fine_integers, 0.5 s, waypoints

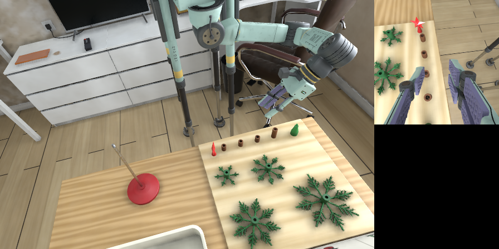R 578 89 148, -13 -63 -77, -98 19 0, 39. Camera 1044 -230 718, -66 5 -75, 25 96 -15
57765,8918,14833,16138,-19587,5864,3946

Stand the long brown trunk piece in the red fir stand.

60048,13281,11136,17624,-17589,7253,3948
